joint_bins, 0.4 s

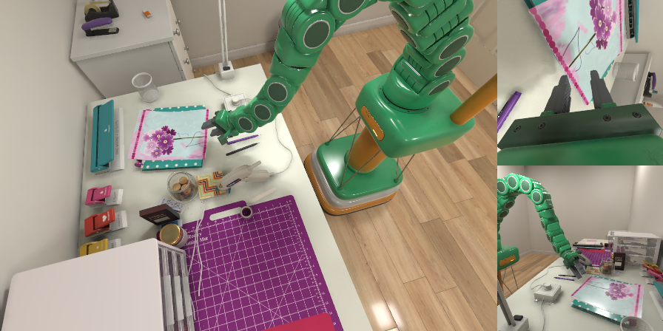R joints -5 15 4 30 42 -14 71, 774 -90 69, 69 -41 -60, 52 -30 80, 35. Camera 731 453 786, -7 -44 -89, -96 26 -5

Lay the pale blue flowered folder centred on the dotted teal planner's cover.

135 116 110 129 174 142 105 254
